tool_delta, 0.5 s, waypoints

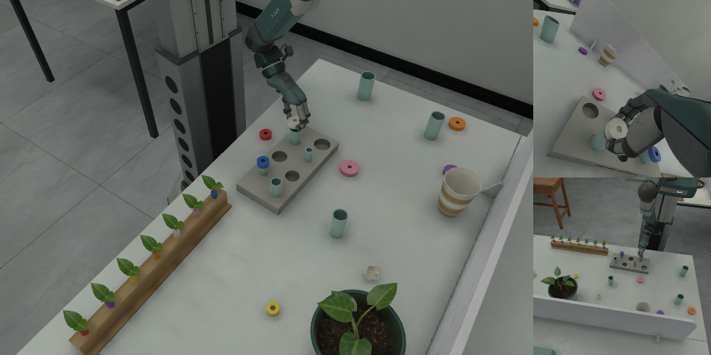R 79 829 911, 9 99 -11, 57 -14 -81, 35, tips 16 21 124, 24 71 125, 6 71 125. Base. Camera 938, 0 76 65, 100 0 0

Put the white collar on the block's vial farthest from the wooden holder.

R500502514504500500485t500509499i500495499m500497499
